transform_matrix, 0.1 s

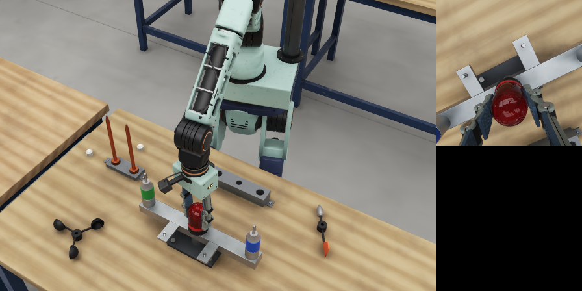R 557 5 122, 0 0 -100, -47 -88 0, 50. Base. Camera 1316 259 1173, -68 -18 -71, -25 97 0
matrix: 0.882 -0.471 0.003 0.557 -0.471 -0.882 0.003 0.005 0.001 -0.004 -1.000 0.122; gripper: 0.050
base: 0.000 0.000 0.000

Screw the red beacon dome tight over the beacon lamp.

matrix: 0.879 -0.477 0.002 0.557 -0.477 -0.879 0.003 0.006 0.000 -0.004 -1.000 0.122; gripper: 0.068
